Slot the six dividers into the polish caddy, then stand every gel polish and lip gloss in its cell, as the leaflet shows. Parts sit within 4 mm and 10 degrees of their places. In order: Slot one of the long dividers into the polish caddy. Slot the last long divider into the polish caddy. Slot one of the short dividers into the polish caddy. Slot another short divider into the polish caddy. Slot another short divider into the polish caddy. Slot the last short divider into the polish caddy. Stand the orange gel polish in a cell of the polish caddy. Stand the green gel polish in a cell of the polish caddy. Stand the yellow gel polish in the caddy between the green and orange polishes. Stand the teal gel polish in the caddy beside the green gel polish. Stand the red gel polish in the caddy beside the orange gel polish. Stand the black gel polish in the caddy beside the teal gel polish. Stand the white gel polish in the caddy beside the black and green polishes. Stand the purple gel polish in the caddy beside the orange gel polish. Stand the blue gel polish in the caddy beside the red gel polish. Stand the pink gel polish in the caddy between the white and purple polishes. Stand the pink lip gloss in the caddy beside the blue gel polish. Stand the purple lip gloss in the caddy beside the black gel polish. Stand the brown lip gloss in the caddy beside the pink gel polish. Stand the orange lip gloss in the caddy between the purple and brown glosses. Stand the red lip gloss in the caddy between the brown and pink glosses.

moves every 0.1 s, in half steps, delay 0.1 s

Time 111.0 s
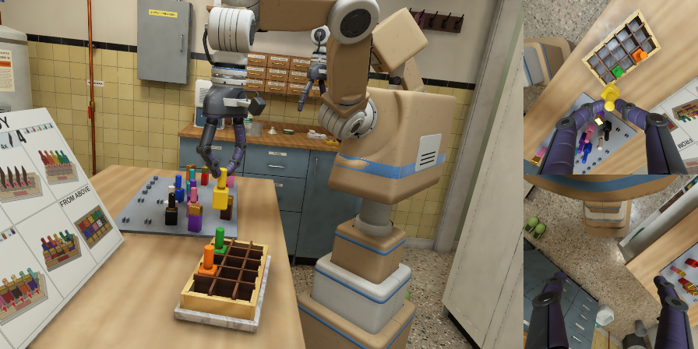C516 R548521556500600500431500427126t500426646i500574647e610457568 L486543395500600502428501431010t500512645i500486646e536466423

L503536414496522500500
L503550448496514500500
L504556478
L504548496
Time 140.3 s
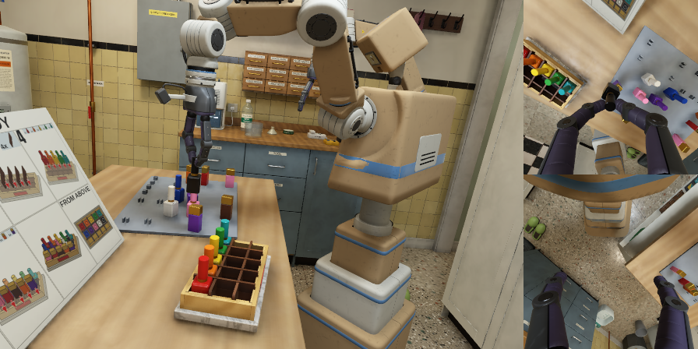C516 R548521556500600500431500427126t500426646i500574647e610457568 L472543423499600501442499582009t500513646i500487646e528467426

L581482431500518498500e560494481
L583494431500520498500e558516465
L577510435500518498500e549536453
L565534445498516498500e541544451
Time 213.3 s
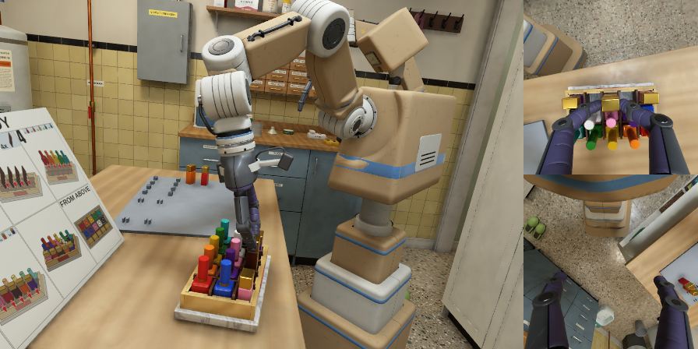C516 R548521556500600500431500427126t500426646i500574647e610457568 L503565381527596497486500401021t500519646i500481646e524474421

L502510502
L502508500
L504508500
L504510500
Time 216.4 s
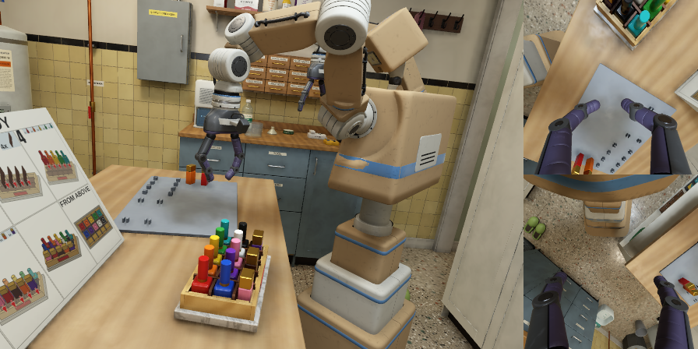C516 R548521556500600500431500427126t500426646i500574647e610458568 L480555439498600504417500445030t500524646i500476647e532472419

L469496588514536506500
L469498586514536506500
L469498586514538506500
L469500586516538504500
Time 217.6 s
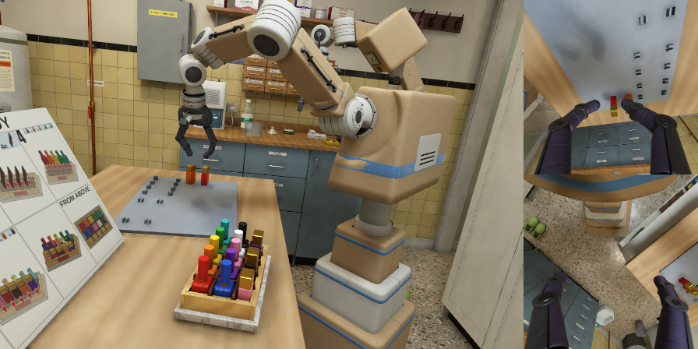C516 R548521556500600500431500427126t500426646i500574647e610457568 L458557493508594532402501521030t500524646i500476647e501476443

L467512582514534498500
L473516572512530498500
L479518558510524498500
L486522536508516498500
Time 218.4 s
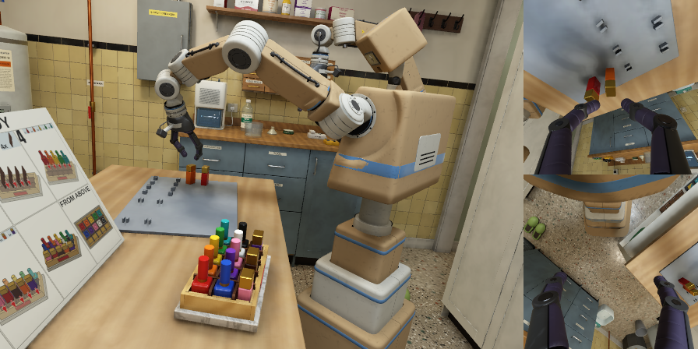C516 R548521556500600500431500427126t500426646i500574647e610457568 L450565513522590539412500548030t500524646i500476647e490484460

hold
hold
L502510500498494500500i500501500
L504522500498488500500t500496499i500506498
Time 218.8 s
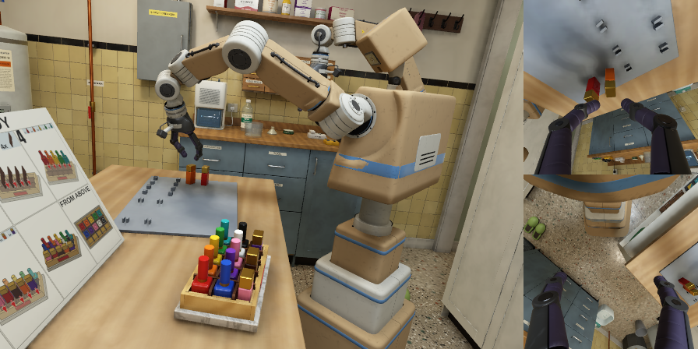C516 R548521556500600500431500427126t500426646i500574647e610457568 L450565513521590539412500547030t500524646i500476647e490484460

L504530500498488502500t500501500i500501500
L504528500500490502500t500497499i500505499
L504522500t500501501i500499501
L504516500
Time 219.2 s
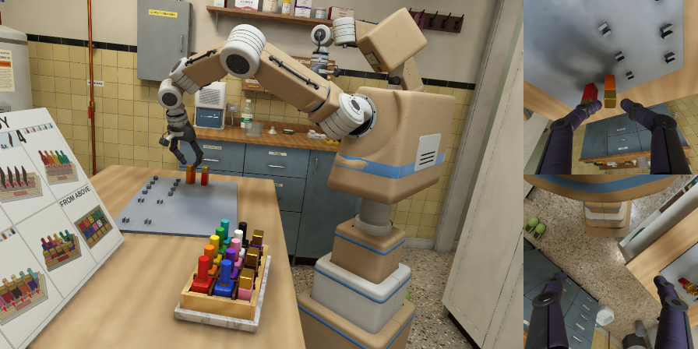C516 R548521556500600500431500427126t500426646i500574647e610457568 L450572513518590540409500541025t500522645i500480646e489487458

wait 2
L502496500i500499500
hold
Lt500494500i500505500
Li500505500
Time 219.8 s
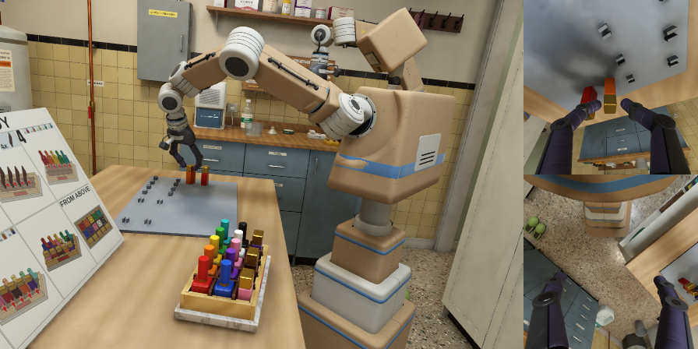C516 R548521556500600500431500427126t500426646i500574647e610457568 L450573513518590540409500541028t500523646i500478647e489488458

Lt500494500i500505500
Lt500494500i500505500
Lt500494500i500505500
Lt500497498i500505498
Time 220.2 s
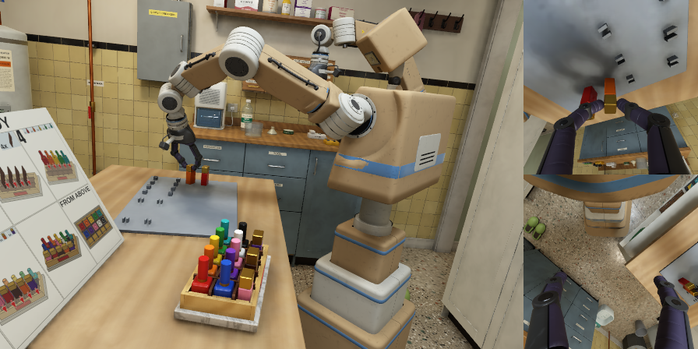C516 R548521556500600500431500427126t500426646i500574647e610457568 L450573513518590540409500541016t500516647i500483647e489488458

Lt500492496i500514494
Lt500486493i500523489
L504494500t500484493i500523489
L506480496t500484493i500523489
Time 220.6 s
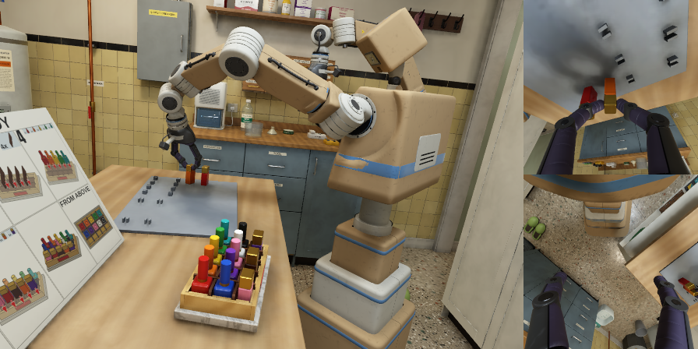C516 R548521556500600500431500427126t500426646i500574647e610457568 L450573513518590540409500541013t500515646i500485646e489488458

L510464486500498500500
L519456462500496500500
L531454432500496500500
L539458411500494500500
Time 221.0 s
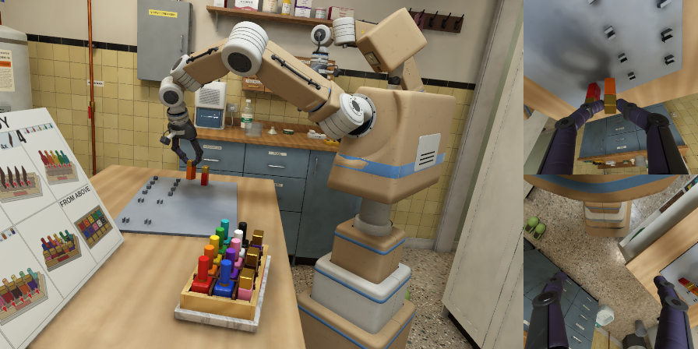C516 R548521556500600500431500427126t500426646i500574647e610457568 L452567508517590540408500539013t500514646i500485646e493483450

L543462401500494500500
L547466395498494498500
L547470397498494498500
L549472397498494498500
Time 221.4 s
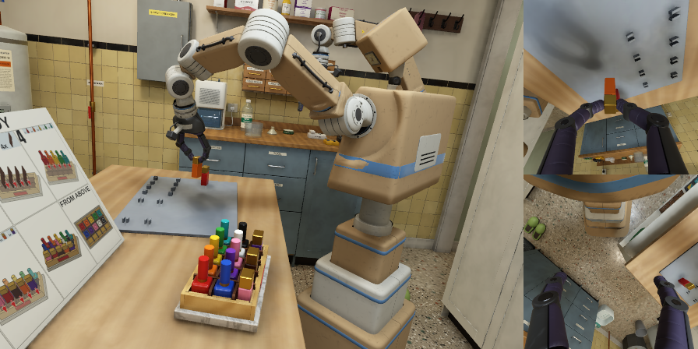C516 R548521556500600500431500427126t500426646i500574647e610457568 L459560491515590542406499535013t500514646i500485646e502481436

L549472395498494498500
L549474391498494498500
L547476393500494498500
L549476393500494498500
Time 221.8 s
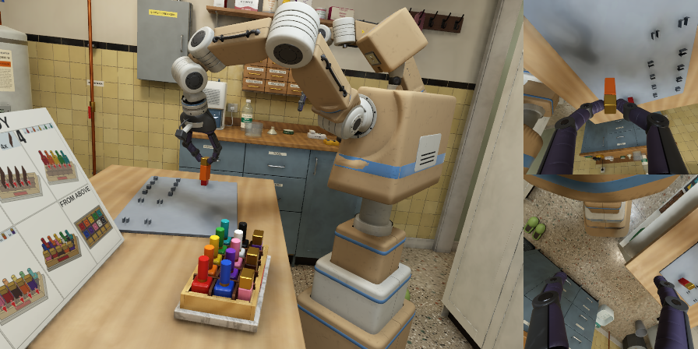C516 R548521556500600500431500427126t500426646i500574647e610457568 L470555467513590543405499530013t500514646i500485646e519478421

L549476393498494498500
L549478391498494498500
L547478391498494498500
L547480393498494498500
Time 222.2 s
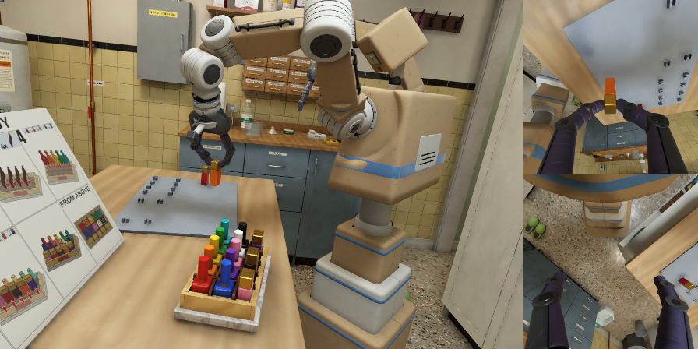C516 R548521556500600500431500427126t500426646i500574647e610457568 L479551446511589544403499526013t500514646i500485646e532473418

L547480391498494500500
L547482393500494500500
L549482391500492500500
L549486391498492498500
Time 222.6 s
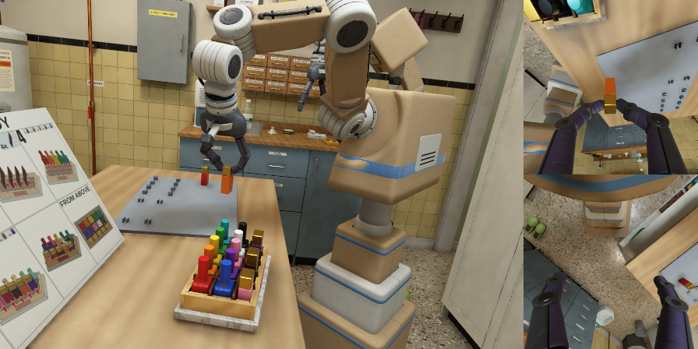C516 R548521556500600500431500427126t500426646i500574647e610458568 L489548424509589545402499521013t500514646i500485646e537469420

L547488393498494498500
L547492391498494500500
L547496393498494500500
L547510397498494500500
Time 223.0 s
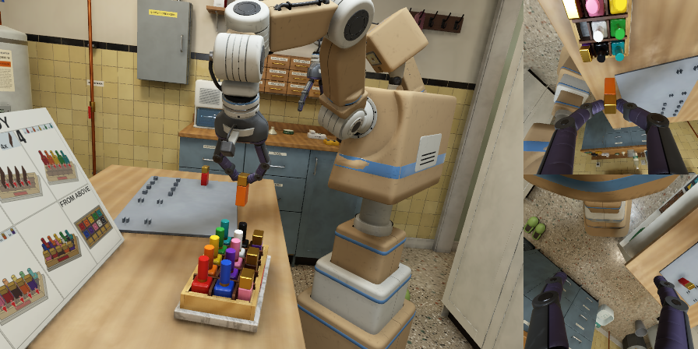C516 R548521556500600500431500427126t500426646i500574647e610458568 L498546402506589546401499515013t500514646i500485646e532470420

L539528413498496498500
L527548446
L512558478
L504552498498500500500
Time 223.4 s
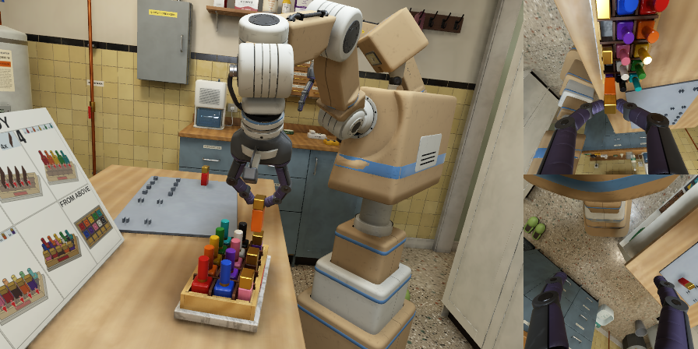C516 R548521556500600500431500427126t500426646i500574647e610458568 L504552388506589546401500513013t500514646i500485646e529477416

L504536500
L504516500
hold
hold
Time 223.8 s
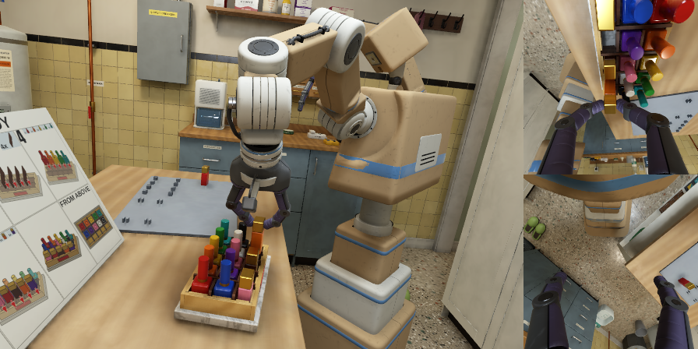C516 R548521556500600500431500427126t500426646i500574647e610457568 L504561388506589545401500513013t500514646i500485646e530481413

hold
L502498502
L502500502498498498500
L502504502
L502506500
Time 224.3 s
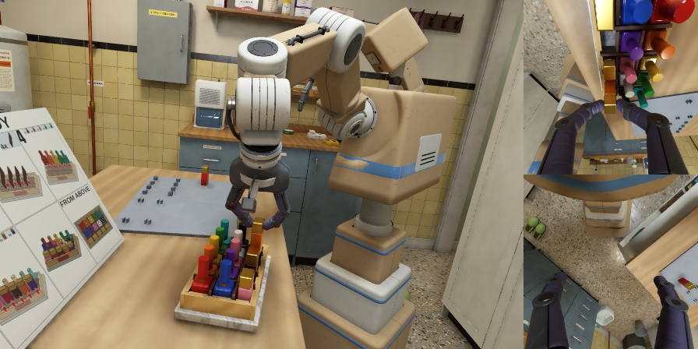C516 R548521556500600500431500427126t500426646i500574647e610458568 L504561388507589545401501512013t500514646i500485646e530481413

L502508500
L502508500
L502510502
L502508502
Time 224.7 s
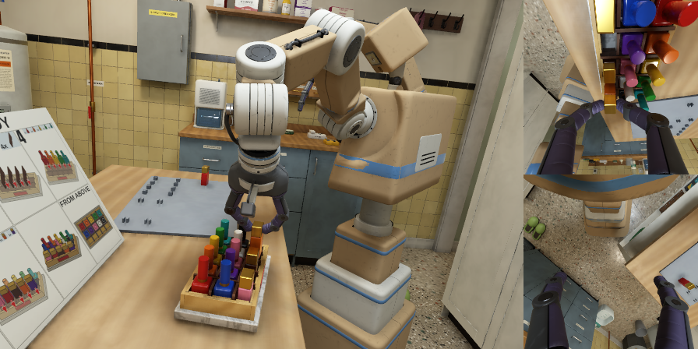C516 R548521556500600500431500427126t500426646i500574647e610458568 L504563388507589545401502512013t500514646i500485646e530482412

L502508502
L502508500
L504508498
L504508498
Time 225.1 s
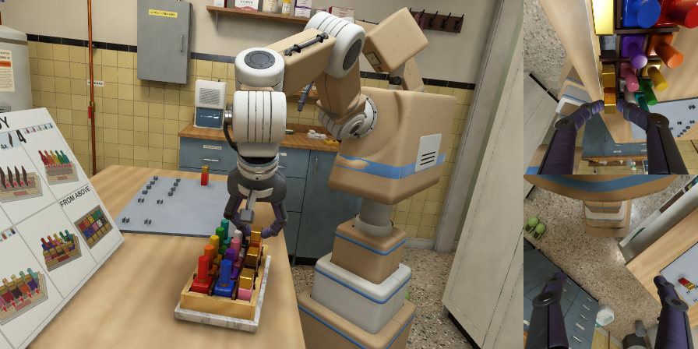C516 R548521556500600500431500427126t500426646i500574647e610458568 L504566388507589545401502512013t500514646i500485646e530483411

L504508500
L504510500
L504510502
L504508502
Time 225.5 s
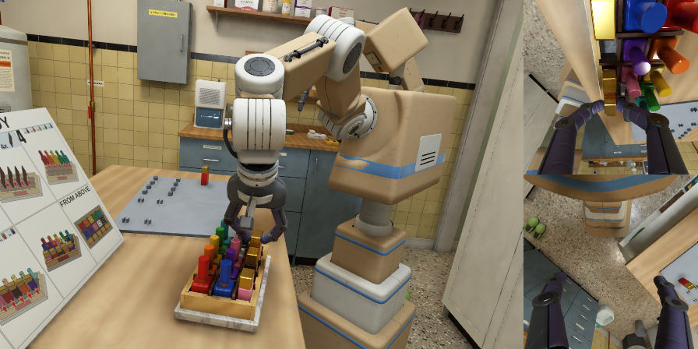C516 R548521556500600500431500427126t500426646i500574647e610458568 L504568388507589545401501512013t500514646i500485646e530485411

L502508502
L502508500
L502510502
hold
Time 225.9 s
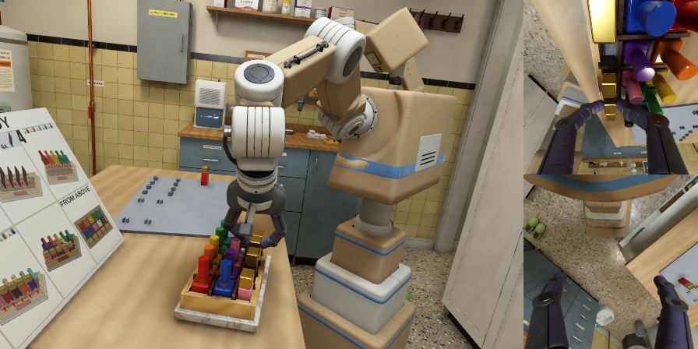C516 R548521556500600500431500427126t500426646i500574647e610458568 L504570388507589545401502512013t500514646i500485646e530486410

hold
Lt500487494i500520491
L504496500t500494498i500509497
L504492500t500501500i500499500
L502486500t500503500i500497500
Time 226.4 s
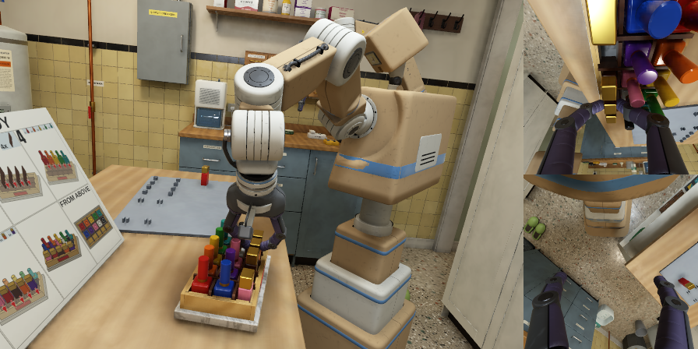C516 R548521556500600500431500427126t500426646i500574647e610458568 L504571388507589545401501512014t500515646i500484646e530486410

L502468502t500503500i500497500
L502450506
L494442530i500499500
L485444560t500501500i500501500
